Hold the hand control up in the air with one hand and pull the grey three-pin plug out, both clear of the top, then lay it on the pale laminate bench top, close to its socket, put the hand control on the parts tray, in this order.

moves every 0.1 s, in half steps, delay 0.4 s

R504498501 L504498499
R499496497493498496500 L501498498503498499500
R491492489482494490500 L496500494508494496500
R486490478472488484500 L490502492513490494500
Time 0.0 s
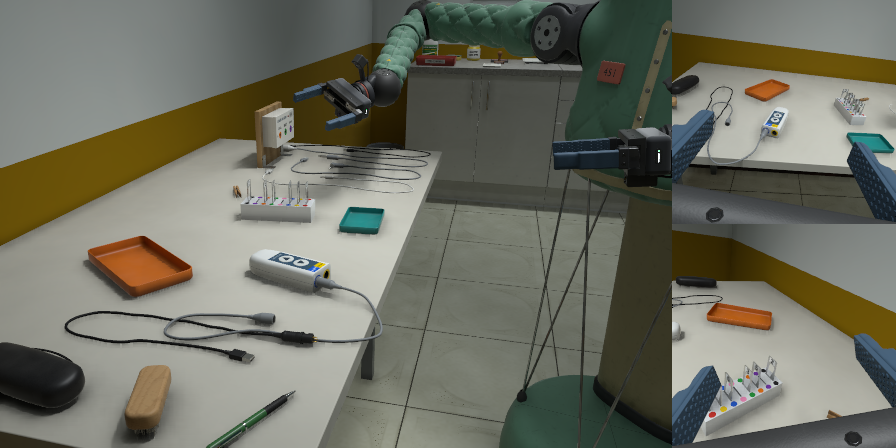C521 R485560581423515438438460567110e566517730 L574551447406513530532510594110e742542381

R481488468463484479497 L484502492515486493500
R479484463457480473500 L480504491518484491500
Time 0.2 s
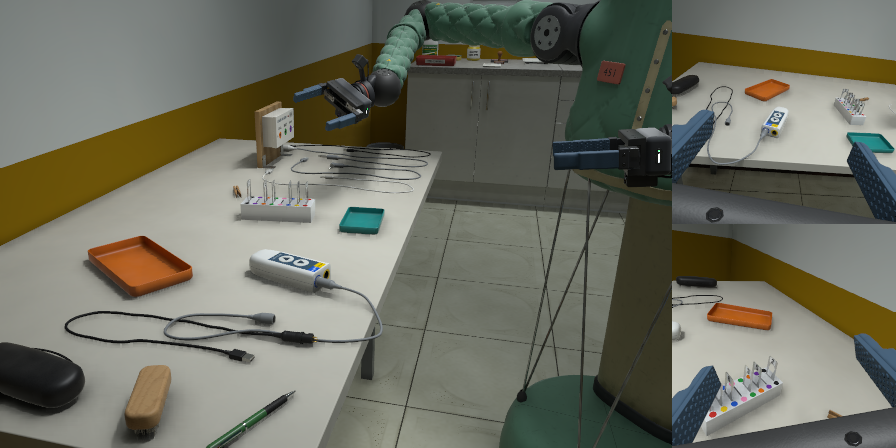C521 R485560581423515438438460568110e566517730 L574551447406513530532510594110e742542381

R478482459453476469500 L478504490520482490500
R479480455455474466500 L477504488523480489500
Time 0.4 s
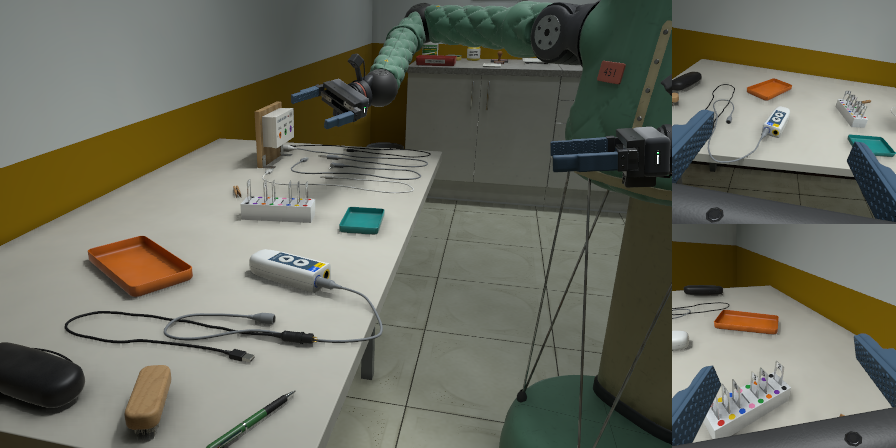C521 R483559579425514435434469569110e566519730 L573551446405514528529505596110e741543381

R483478452456472462500 L473506487525476488500
R488474447459470461500 L471506486528476486500e437598517
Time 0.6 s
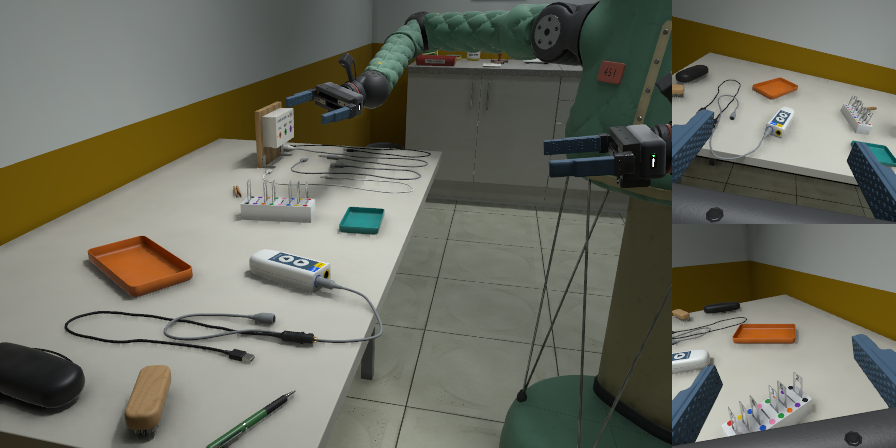C521 R481558575431510428428485567107e565525729 L570551446404515524524499597110e739549382

R492474442462466462497 L471506486528476486500
R498474436467464461500 L472508484526476486500
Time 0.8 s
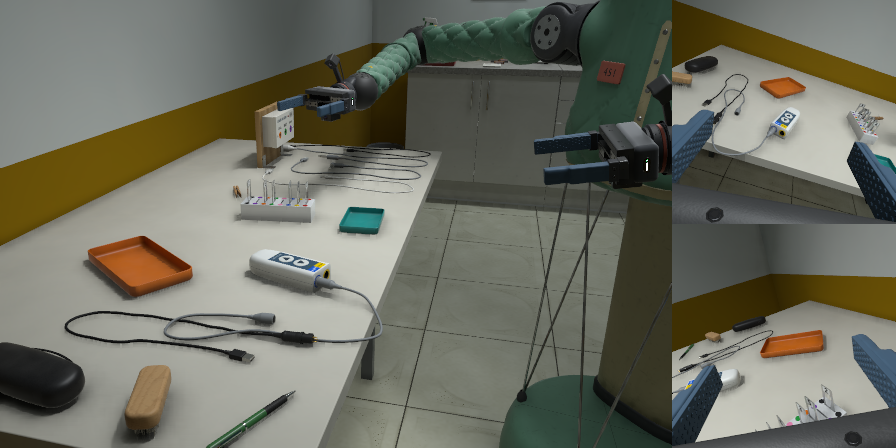C521 R478557570439505421421506561107e564535728 L567552444403517519517490598110e735556382

R504476434473464461500 L473508487526478486500
R510478434479464463500e445530443 L475506487525478488500
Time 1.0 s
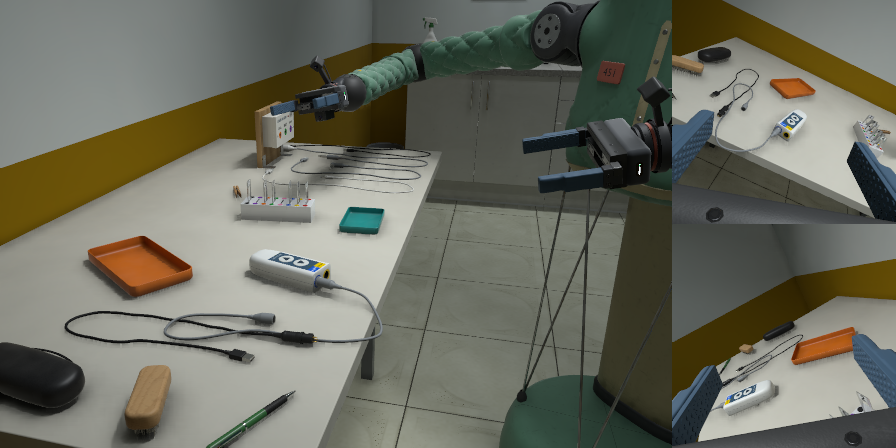C521 R476554565448500415418527550107e563547725 L564553443403520512507480598110e731565384

R514480433483464464500e447532440 L475506485525476488500
R517488432489464465500 L473506487526476486500
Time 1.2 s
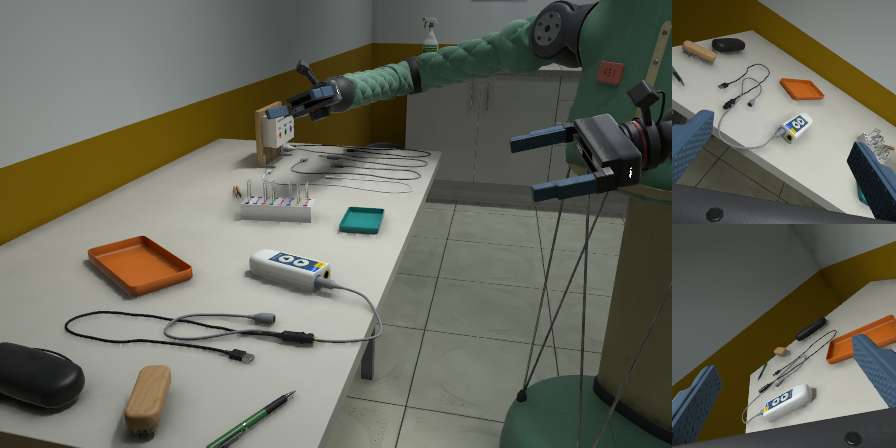C521 R475552558459495409418545534107e560556720 L560554441403525505498470595110e724575385

R518492434493464466500 L472508488528476486500
R523496434496464467497 L473508487527476488500e418550523
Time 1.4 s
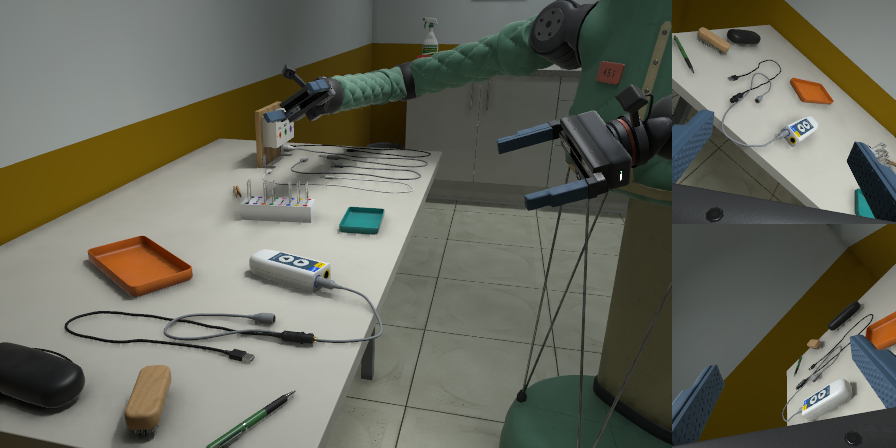C521 R475550551470491405422559519104e554560715 L557555440404530500488461591110e717582387

R526498431502466469500 L471508486528476486500e418544523
R526498431508466471500 L473506487528476486500e417534520
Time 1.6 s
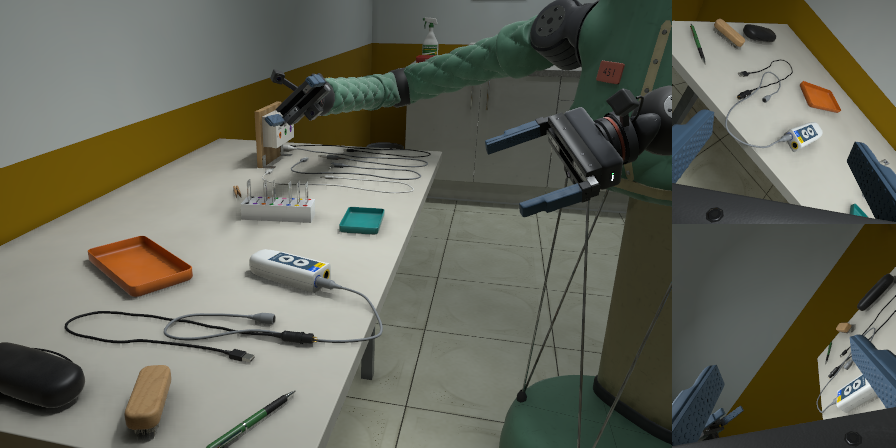C521 R477548543482488402429570504104e549564709 L554556438406534495478453586110e710588389

R528498431512468470500 L473506487526476486500e421528520
R530500432517468470500 L474508489526476486500
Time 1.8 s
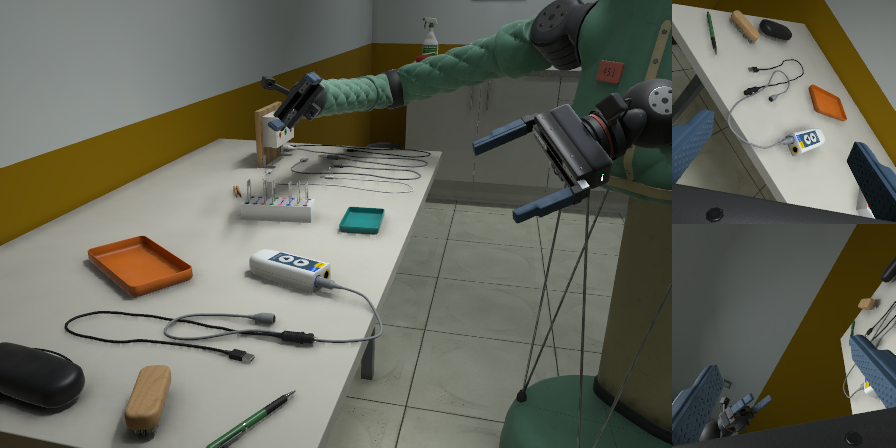C521 R478548536494487401439579494104e543564703 L551557437409540491468446578110e702592391

R530498430519470470500 L472506488528476486500
R528502431524472472497 L474508489528476486500
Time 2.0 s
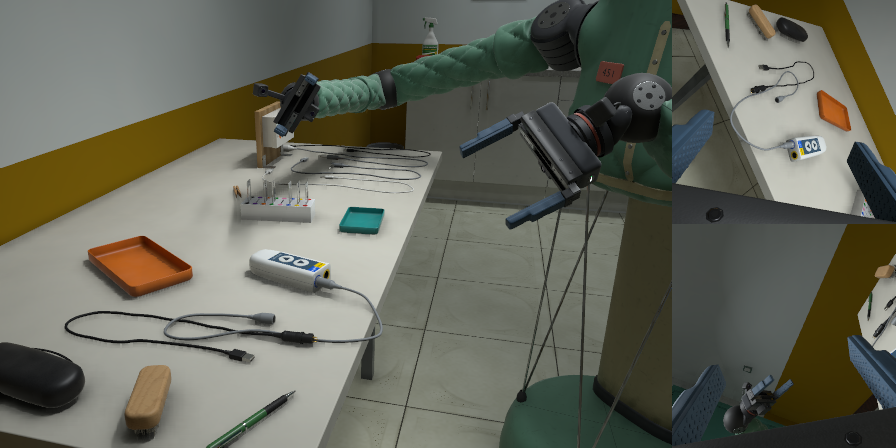C521 R481548529505488401449585487101e537563697 L547558436412546487459440569110e694597393

R530502430528472474500 L474508489528476486500
R530506430534476476500 L474506489526476486500
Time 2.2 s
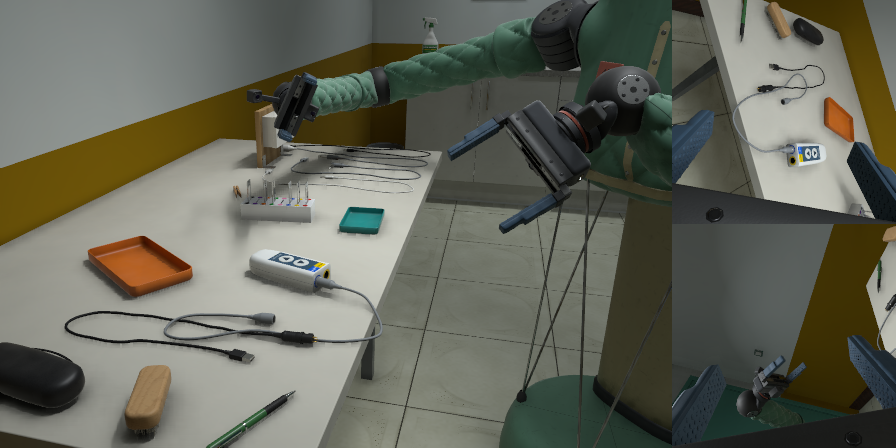C521 R484548521516492402461591486101e531561691 L544560434416552484450436559110e686600395

R528518429538478475500 L474508489526476486500
R524526434542482476500 L474506489527478488500
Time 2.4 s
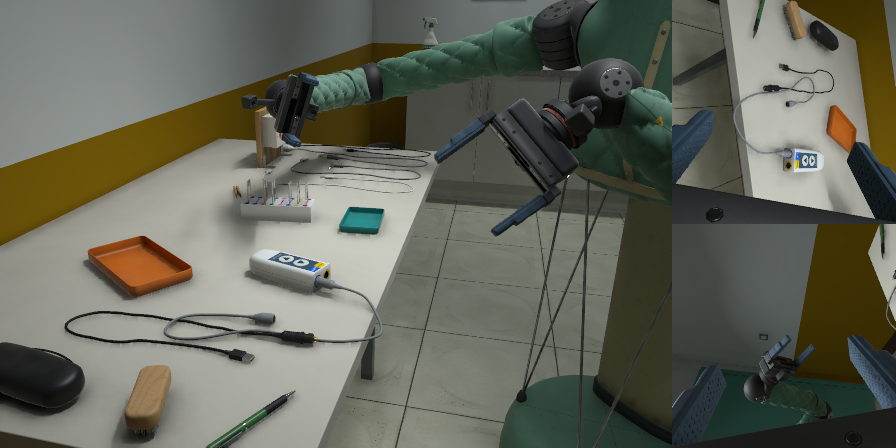C521 R486549514526496404473596489101e525557684 L541561433420558483442434547110e678602397

R526536435548486476500 L473506491528478486500e433514530
R523544438553490480500 L475506492526476486500
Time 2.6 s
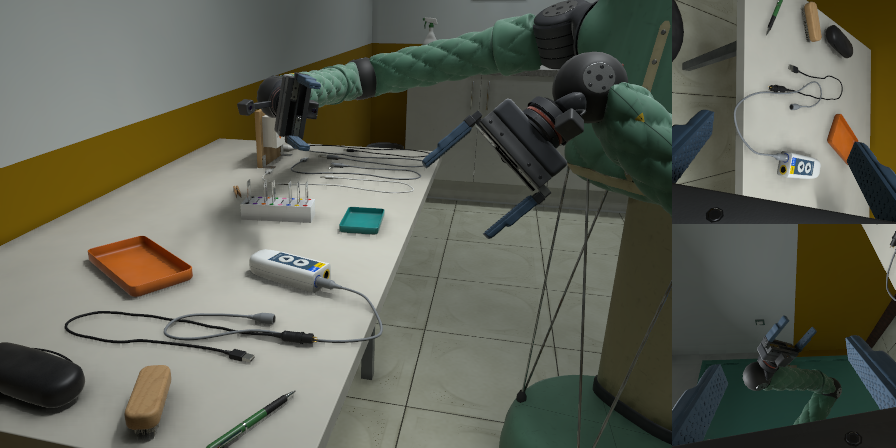C521 R489550506536504407484599498098e519553676 L538562432425564482435433534110e671603399

R518550441557494481497 L475506494526476486500
R512550445560500485500 L475506492527476488500e448494516
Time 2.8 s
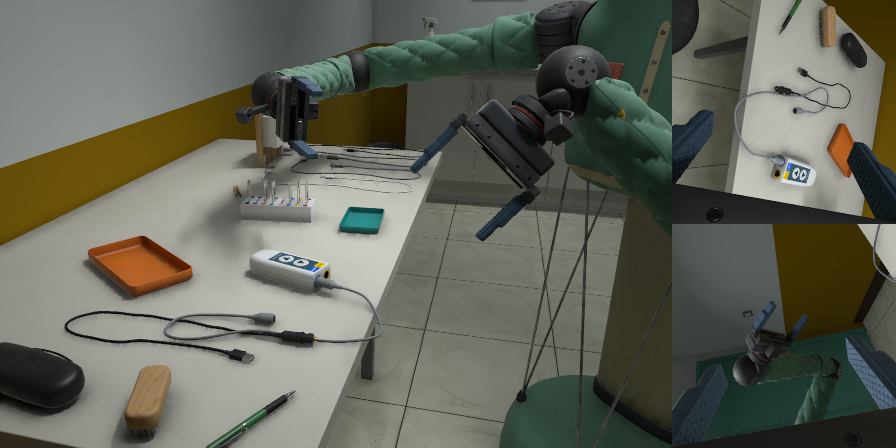C521 R492552498544513411493599511098e514547668 L534563431430569482429433522110e664604401

R509552450563506490500e471412393 L473506493528476486500e460472493
R503550454563512494500 L473506491528476486500e471452473
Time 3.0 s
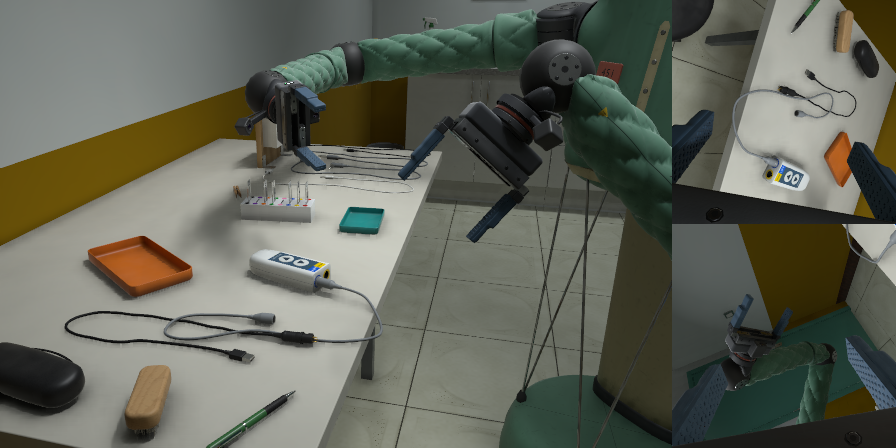C521 R494557492550525417501596529098e509541659 L531564430435574484424436509110e657605404

R494548462563518496500 L475504492526476486500e477446467
R487546470561522500500 L477504494525478488500e477452473
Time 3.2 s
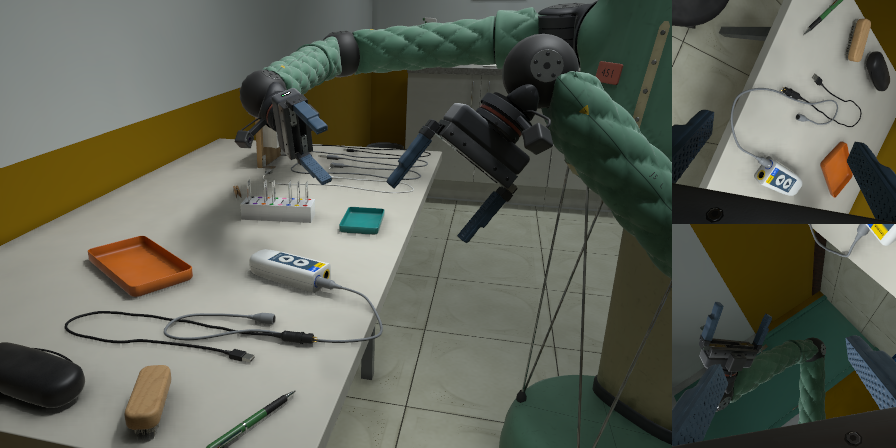C521 R496563485554538425507587548095e505533650 L528565429440579486421439495110e651606407

R481546476561526506500 L474504495527478488500e475458481
R475548485558530509497 L475504494527478488500e475464487
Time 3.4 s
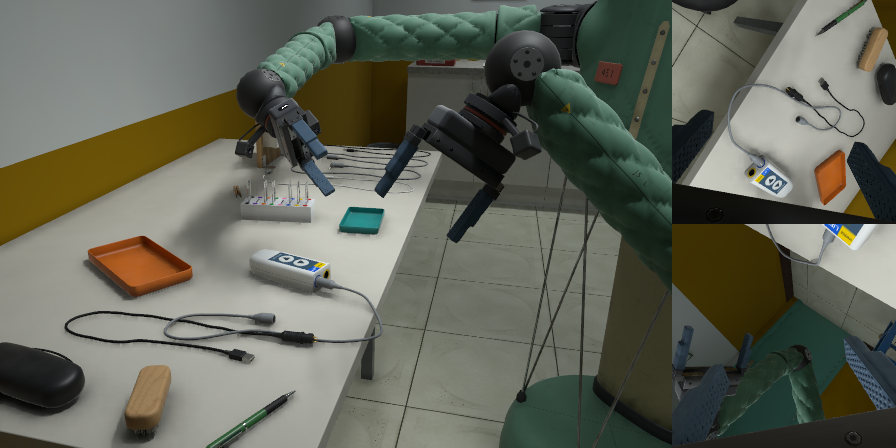C521 R496569480554552434511573567095e502524640 L525566428446583490419445482110e647603407

R472548495555532512500 L476502496525480488500e475464487
R472548503551532513500 L480502497520484490500e481466487
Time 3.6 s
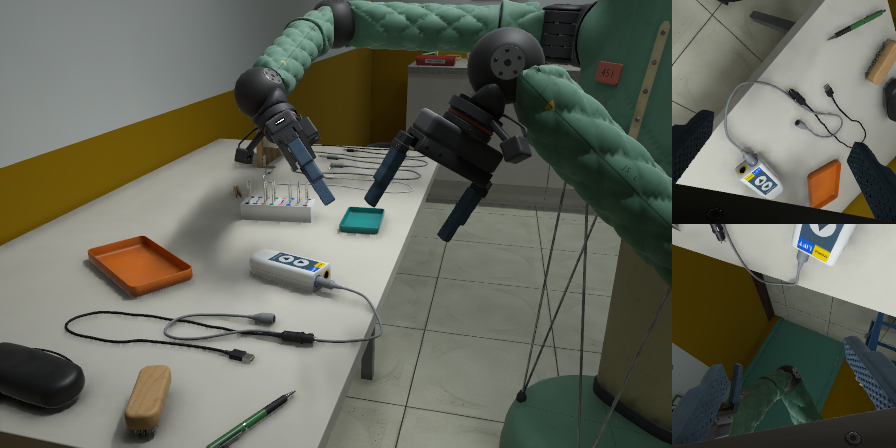C521 R495574476550565443518556581095e500514630 L522567427451587493418452469110e645598403

R472542507545530515500 L484502499516486491500e486468487
R476534509537526515500 L485498499515488494500e486472491
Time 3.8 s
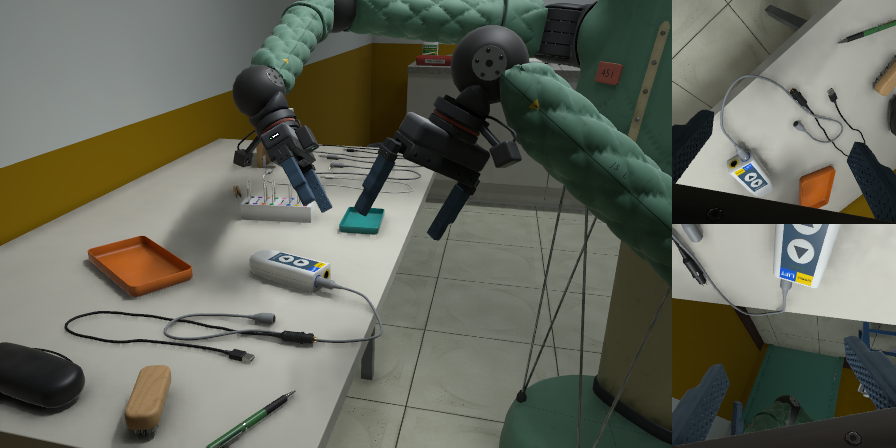C521 R492580474544578455525538589095e500504619 L519568426456590498419459458110e643593400

R482526509530522512500 L489498501512490496500
R489518507519514506500e503514453 L493498502508492496500
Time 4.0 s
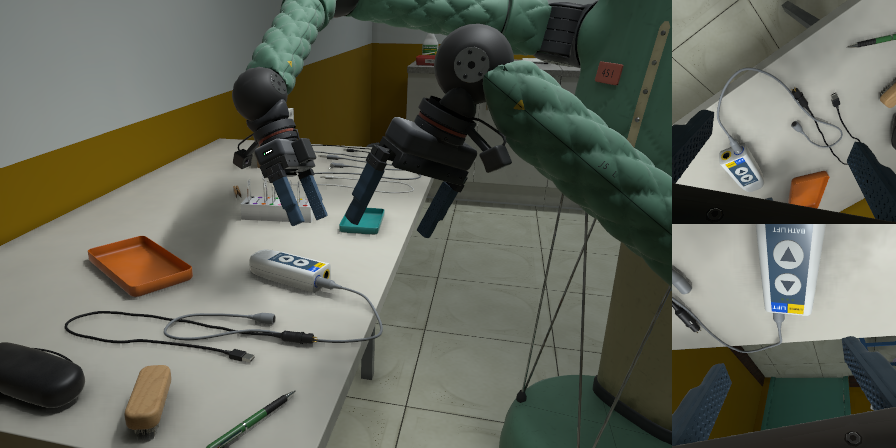C521 R489585473535587466535521591092e502495609 L516569425460592503421467449110e640589398

R496506505509506503497e497528472
R500500506502502501497
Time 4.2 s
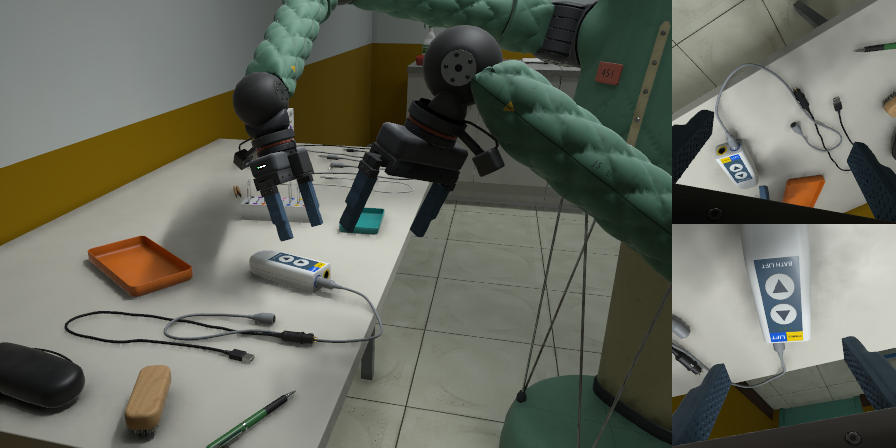C521 R486590474528593478544508589092e504488601 L514569425463593507422473443110e640585397

R503496503500500500497
hold
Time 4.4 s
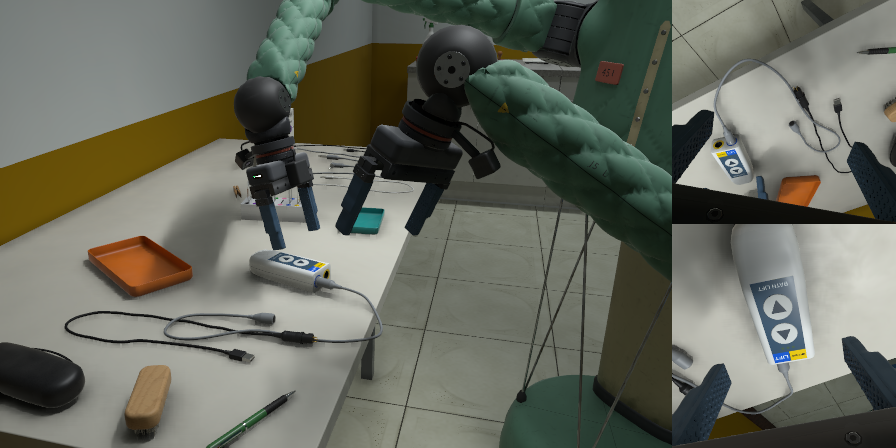C521 R484593474523596485551502586092e506484594 L513570425464593509424476439110e639583396

hold
hold
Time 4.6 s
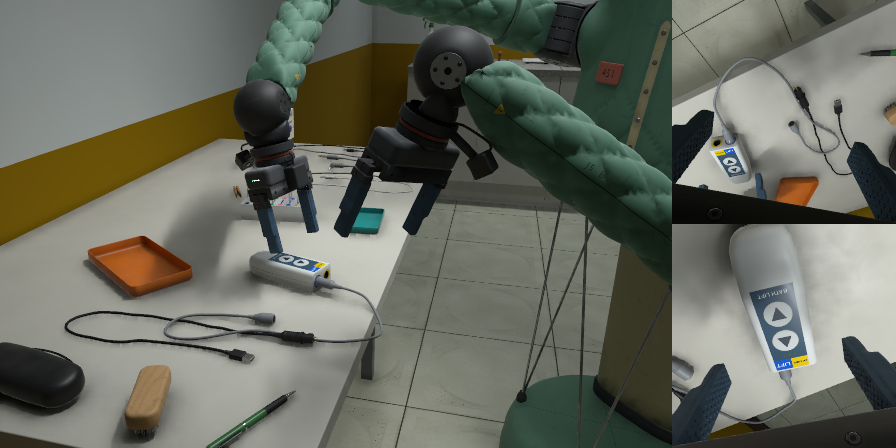C521 R483594474522597487552500585092e506485592 L513570425464593509425477438110e638583396

hold
hold
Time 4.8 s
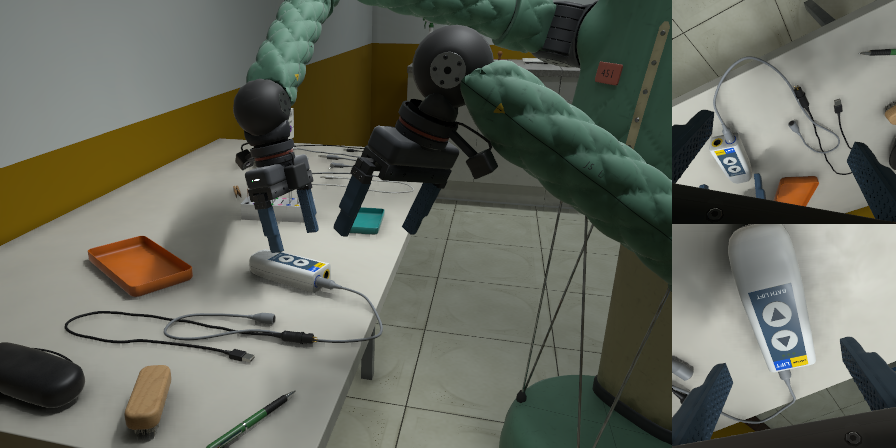C521 R484594475522597487552500585089e506485593 L513569425464593509425477438110e638584396

L501496503
hold
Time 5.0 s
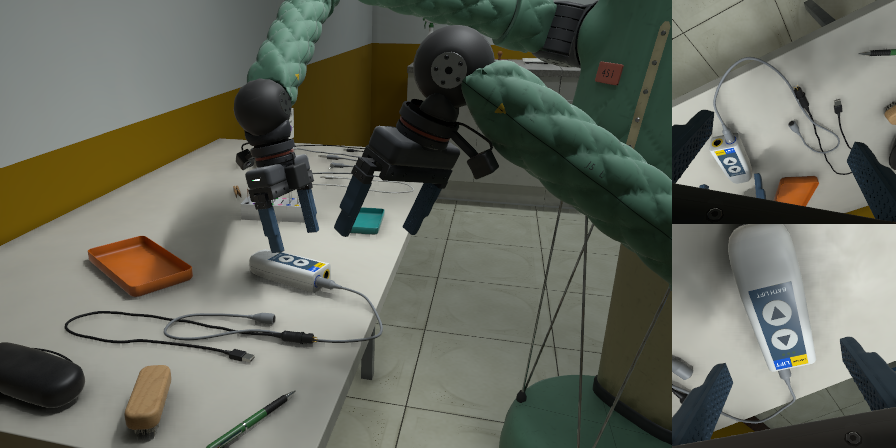C521 R484593474522597487552500585089e506485592 L513570425464593509425477438110e638584396

R502494505 L502494505
L502492505
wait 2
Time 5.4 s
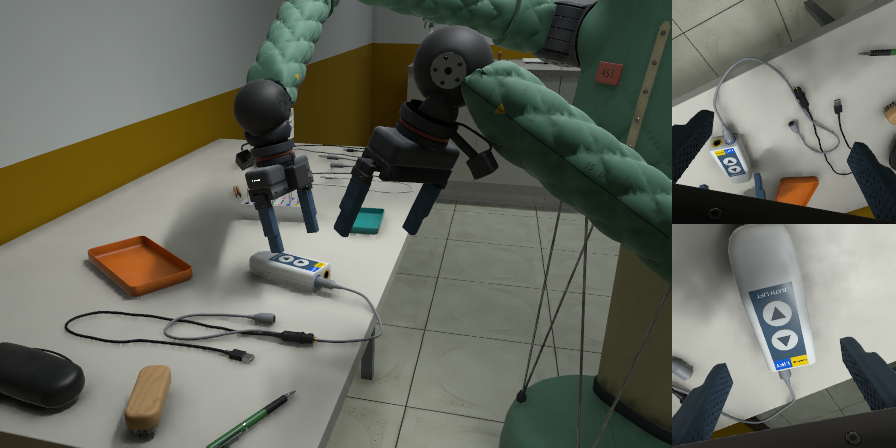C521 R484594475522597487552500585089e506485592 L513570425464593509425477438110e638584396

R503500503500500500497
R509520499
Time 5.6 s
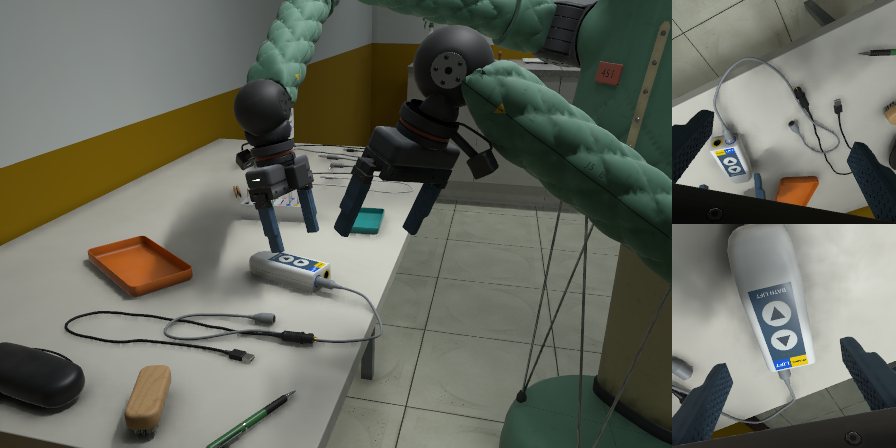C521 R484593475522597487552500585089e506485593 L513569425464593509425477438110e638584396

R512540496
R515554493
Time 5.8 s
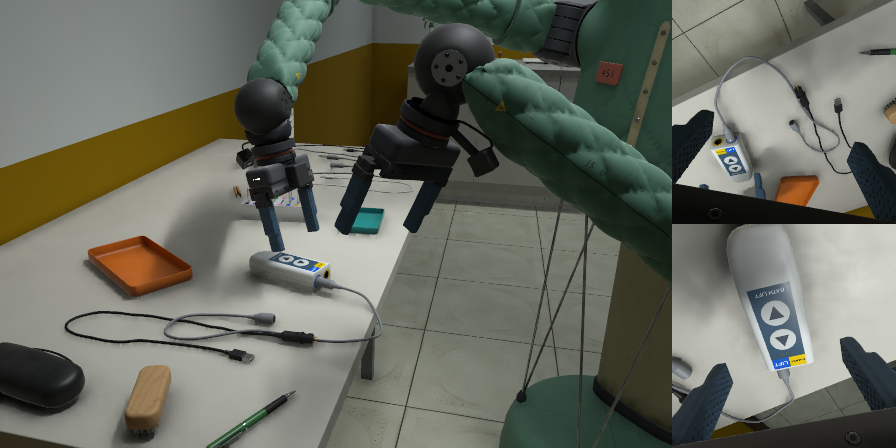C521 R484593475522597487552500585089e506485593 L513569425464593509425477438110e638583396

R515554493497500501500
R514546496
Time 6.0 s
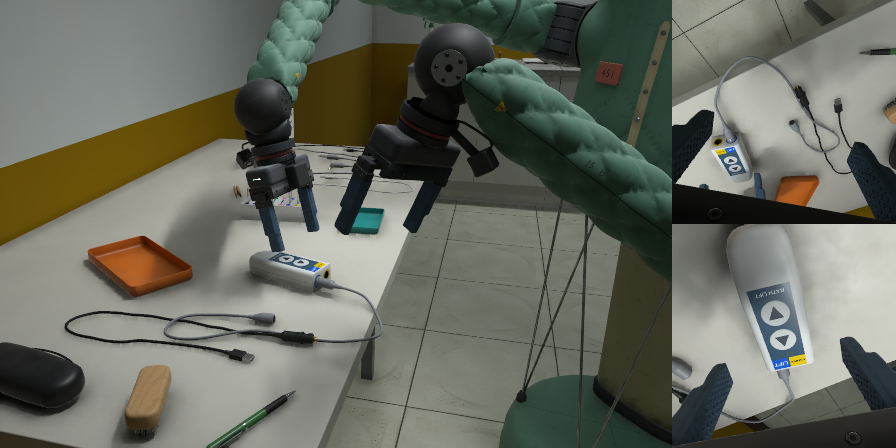C521 R484593475522597487552500585089e506485593 L513569425464593509425477438110e638583396

R511534499
R506516500500500500497
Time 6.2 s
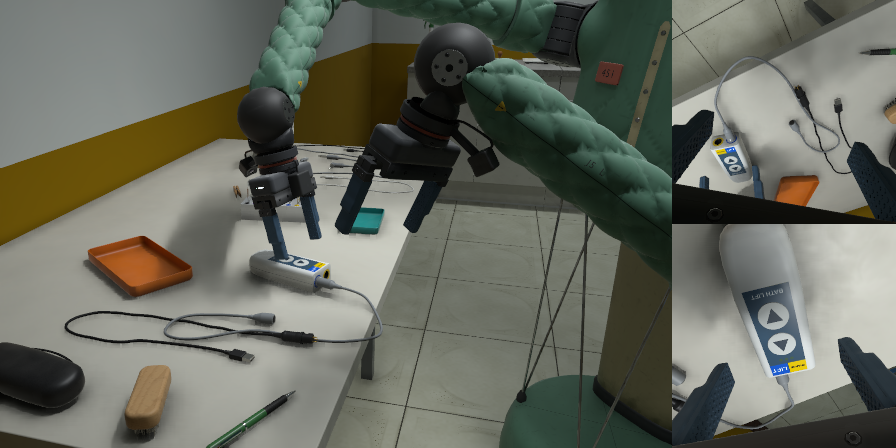C521 R485598474522597487552499585086e505487591 L513569425464593509425477438110e638583396

L501496503
hold
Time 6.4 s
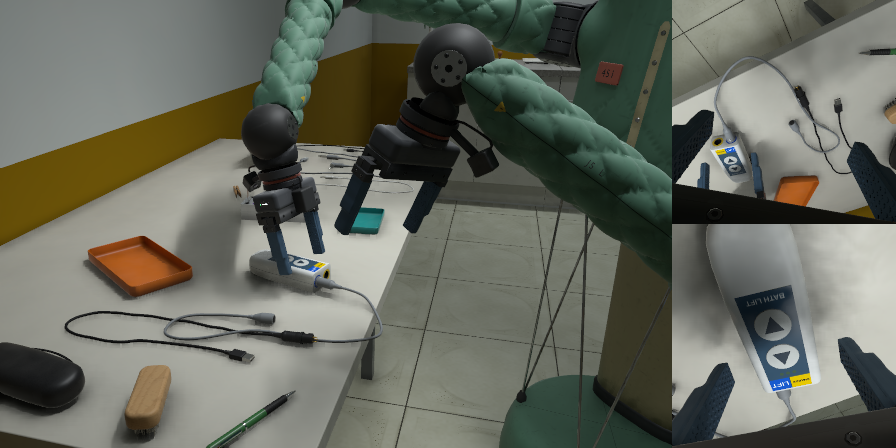C521 R487604473522597487552500585086e505490589 L513569425464593509425477438110e638583396

R501496503500500500460
R501496503500500500460
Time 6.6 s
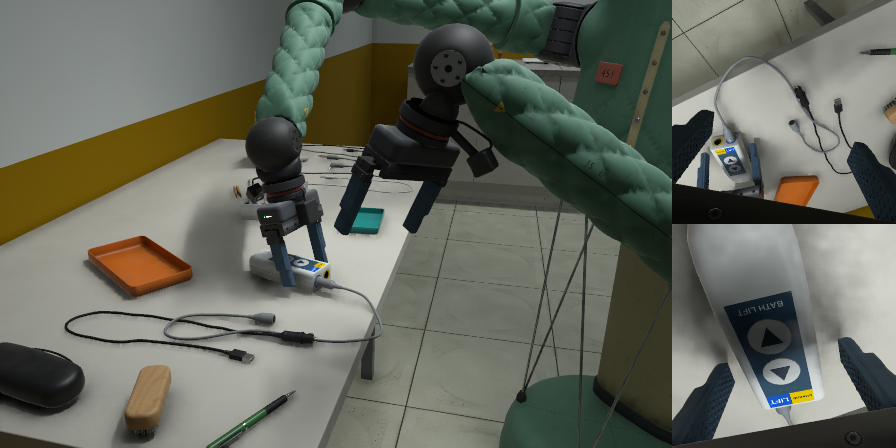C521 R488608473522597486552500585086e504493588 L513569425464593509425477438110e638583396

R501498503499500502460
R501498503499500502490
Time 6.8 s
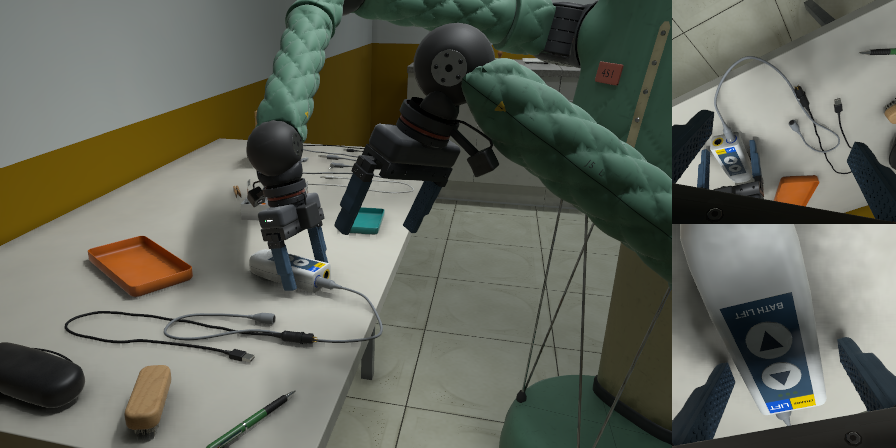C521 R488609472522597486552500585083e504493588 L513569425464593509425477438110e638583396

R499498502500500500490
R499498502500500500490
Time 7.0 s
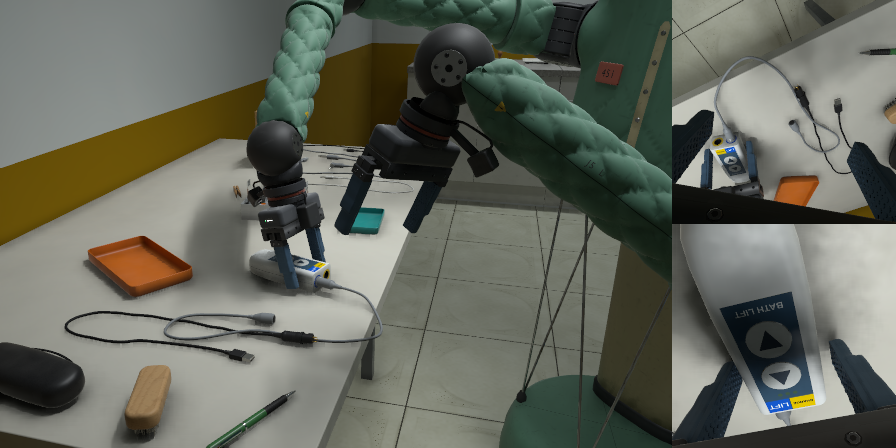C521 R488609472522597487552500585062e504493588 L513569425464593509425477438110e638583396

hold
hold
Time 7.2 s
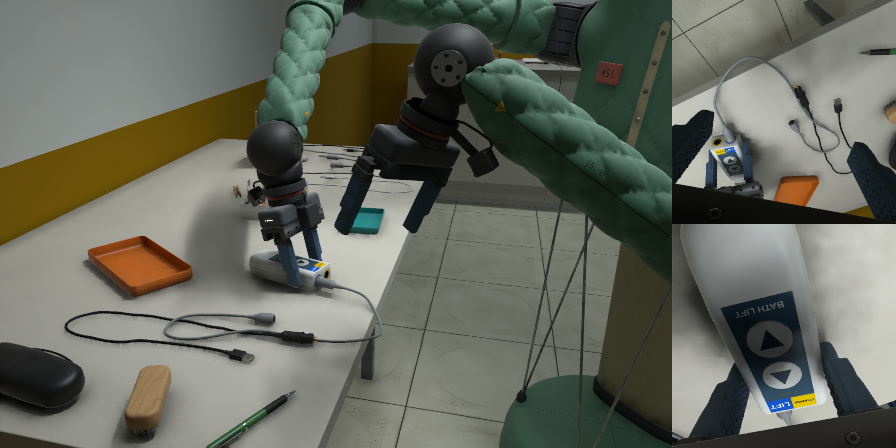C521 R488609472522597487552500585054e504493588 L513569425464593509425477438110e638583396

hold
hold
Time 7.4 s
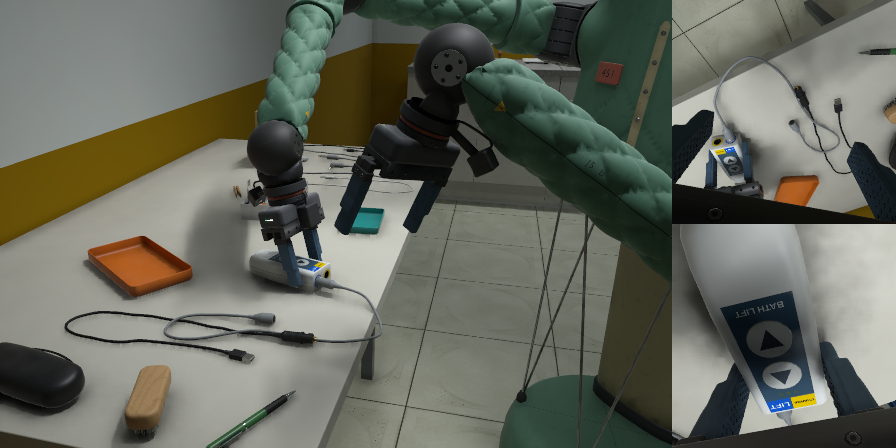C521 R488609472522597487552500585055e504493588 L513569425464593509425477438110e638583396

R501474503 L494498511500500500493
R502450501 L487500519500500500482
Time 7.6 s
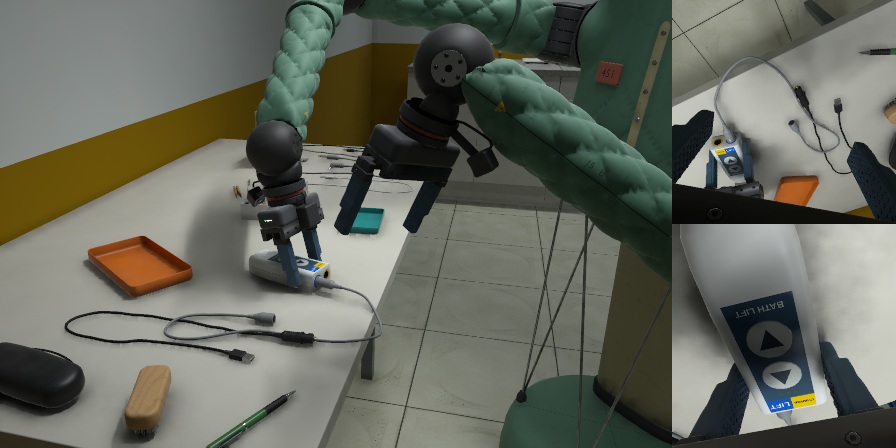C521 R488609472522597487552500585055e504493588 L513569425464593509425477438110e638583396

R502430488496508505500 L482498528
R504426476492516510500 L478498533500500500467
R507430462489524513500e508476490 L475500536
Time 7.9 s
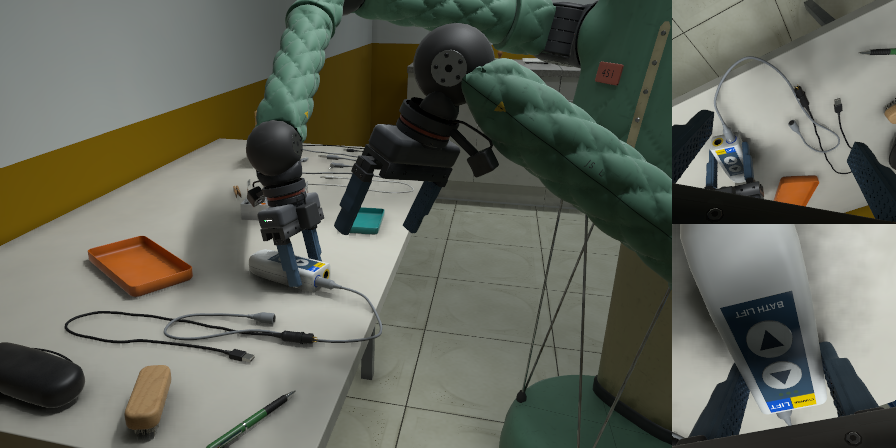C521 R488609472522597487552500585055e504493588 L513569425464593509425477438110e638583396

R507440456489528515500e507484485 L472502539500500500460
R503446454489528515500e513474473 L469502540500500500467
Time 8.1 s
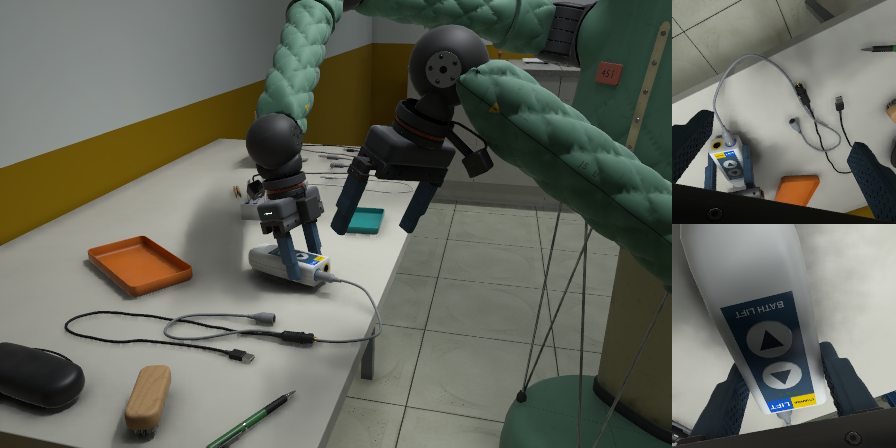C521 R488605472522597486552500585055e505490589 L511570426464593510425477438110e636584397

R504448457489526515500e518466466 L470502538500500500479
R503456465489522513500e512482472 L473502535
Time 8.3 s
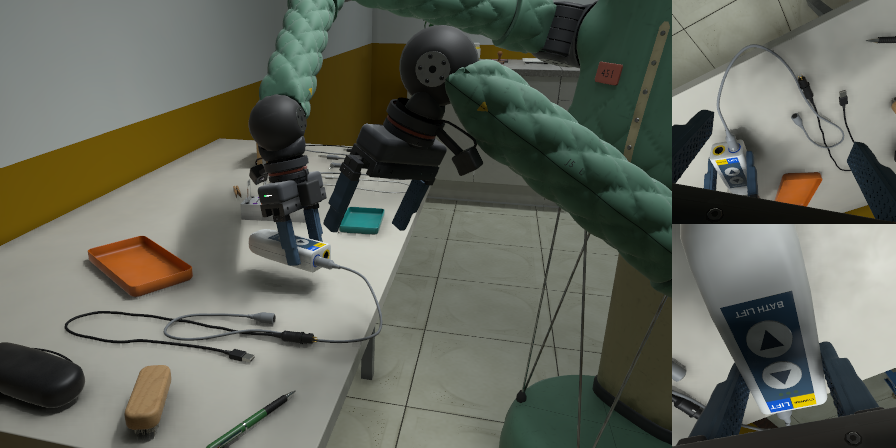C521 R488597469518597482557504582055e506485589 L509570430464593510425477438110e633584399

R504468476492516510500e501506484 L479500531500500500494
R501480490e495520490 L482500528
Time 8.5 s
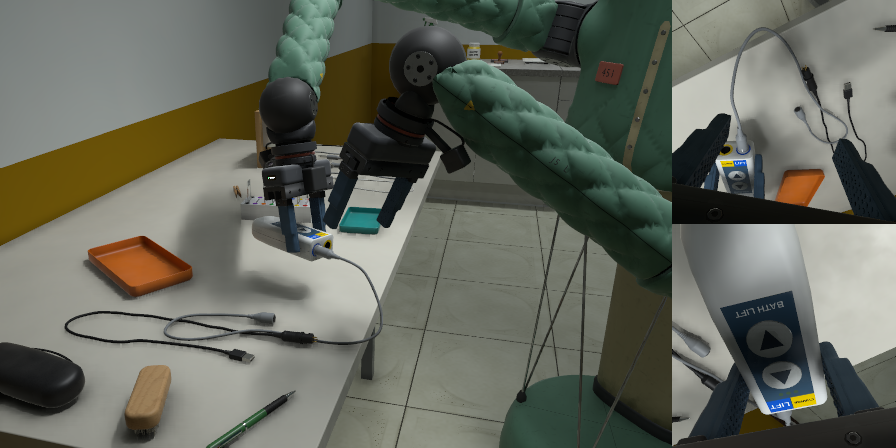C521 R489591464511597477565511576055e507481589 L506570433464593510425478438074e630584401

L487498521
L494498511
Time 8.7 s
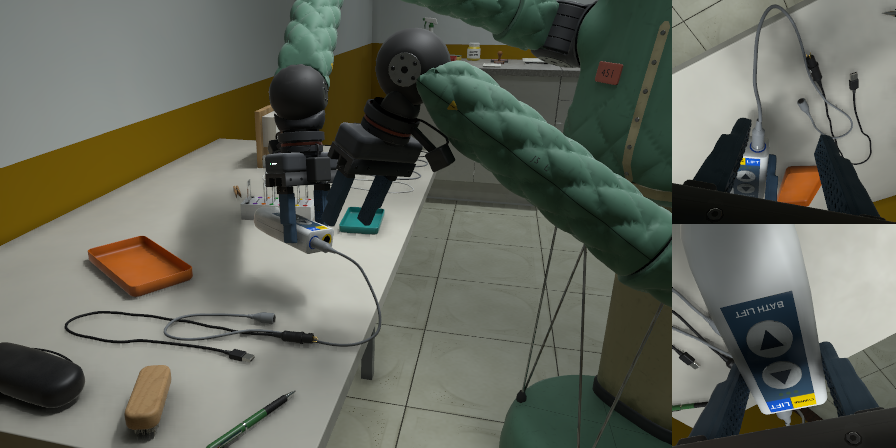C521 R489586459503596472571517568055e510475587 L503571437465593510424478438053e626584403

hold
R504494501499502502500
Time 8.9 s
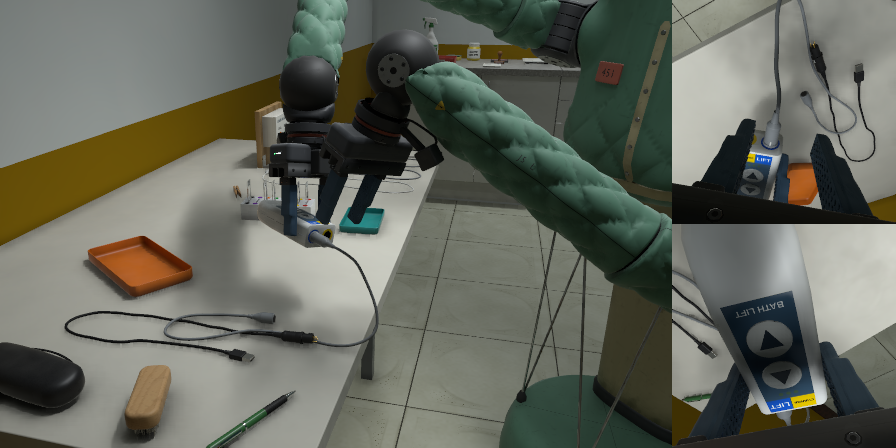C521 R489583456497595469574522563055e511473586 L500571440465593510425478438047e624584405

hold
R501494503500500500500
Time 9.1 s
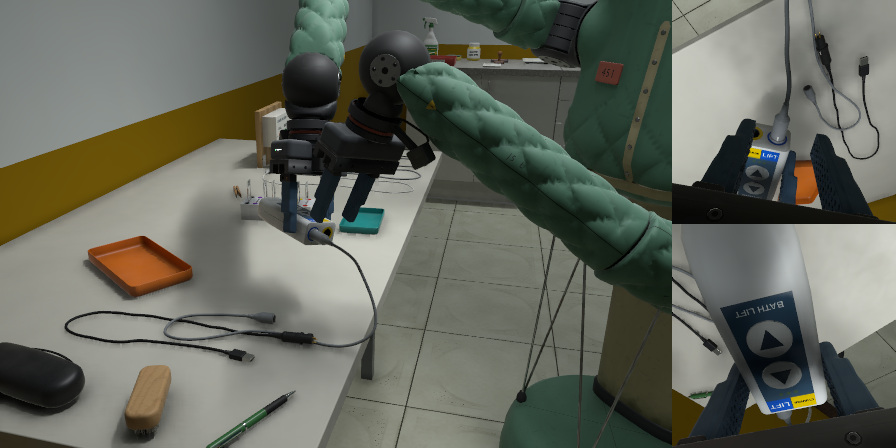C521 R489582456497595469575523562055e511473586 L498572443465593510424478438047e622584406

hold
hold
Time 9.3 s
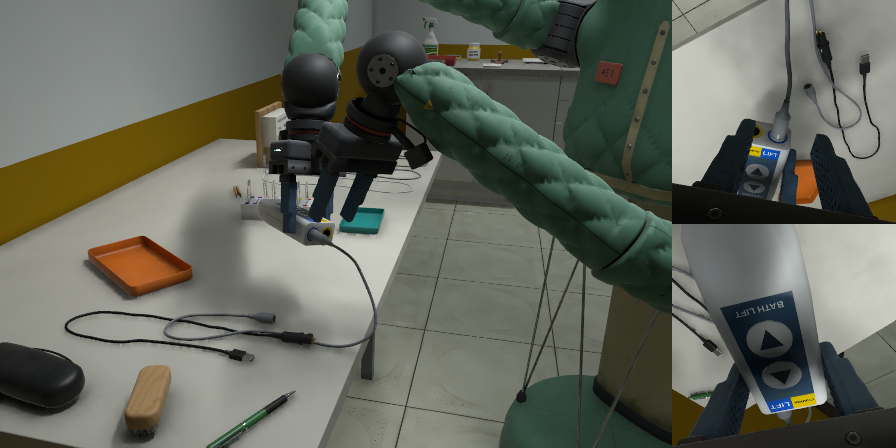C521 R489582456497595469575523562055e510473586 L498572443465593510424478438047e622584406

hold
hold
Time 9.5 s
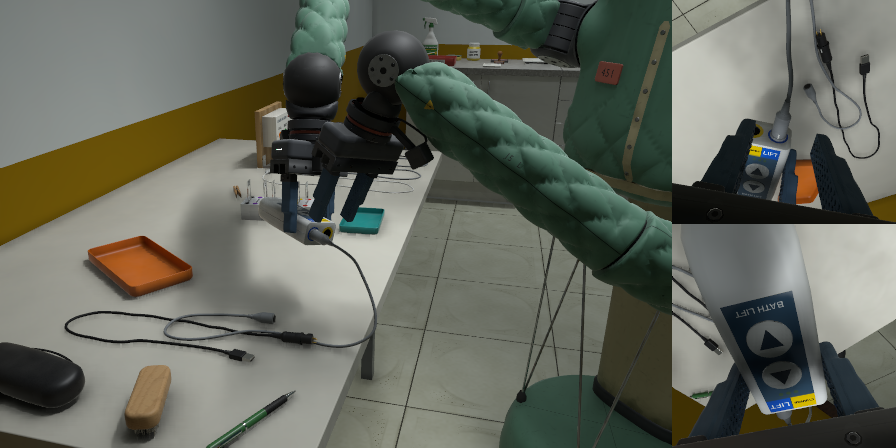C521 R489582456496595469575523562055e511473586 L498572443465593510424478438047e622584406

hold
hold
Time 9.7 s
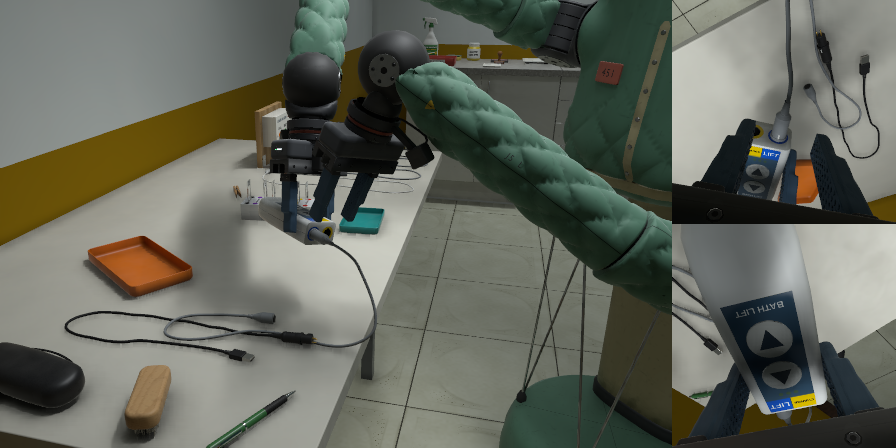C521 R489582456497595469575523562055e511473586 L498572443465593510424478438047e622584406

hold
L496512507
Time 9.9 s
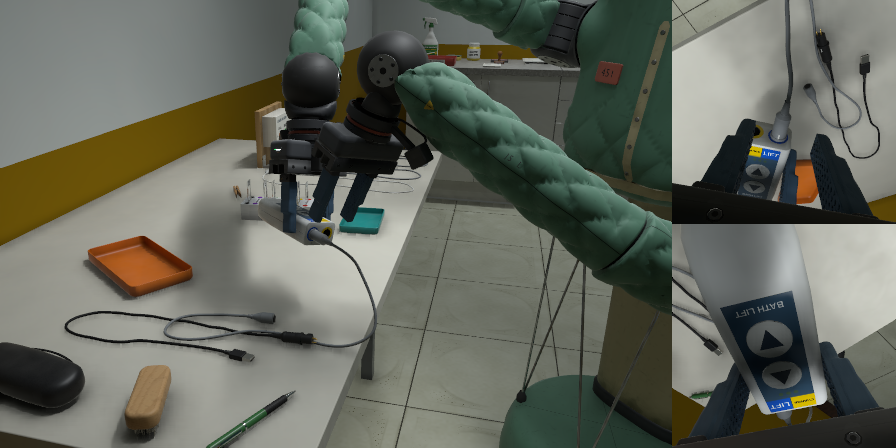C521 R489582456497595469575523562055e511473586 L498572443465593510424478438047e622584406

L491528508497500501500
L489534507
L489528507
L491522508
